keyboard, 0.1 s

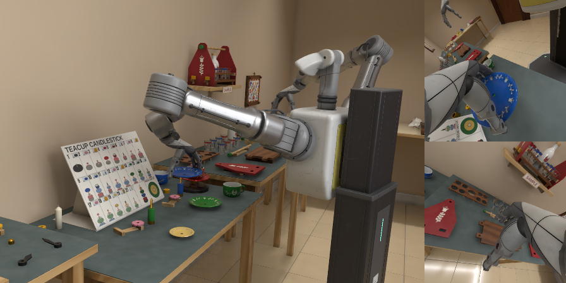R 364 239 2114, 0 100 0, -76 0 65, 104, tips 9 -10 133, 25 112 135, 7 113 135, -11 113 131. L -77 413 1528, 5 100 -1, -70 3 -72, 104, tips 8 16 129, 25 -120 130, 7 -124 127, -11 -121 127. Base. Camera 570, 1 19 98, 100 -5 0

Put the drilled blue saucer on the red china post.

L> d2 r3 w23 e1
